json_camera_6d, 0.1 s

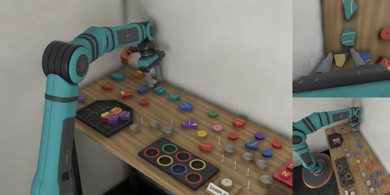R 38 -70 1908, 24 88 41, -53 47 -70, 56. Camera 992, -3 -84 -54
{"arm": {"position": [0.038, -0.070, 1.908], "rotation": [0.812, 0.050, -0.582, -0.533, 0.471, -0.703], "gripper": 0.056}}

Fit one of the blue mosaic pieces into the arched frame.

{"arm": {"position": [0.037, -0.070, 1.909], "rotation": [0.812, 0.050, -0.582, -0.533, 0.471, -0.703], "gripper": 0.039}}
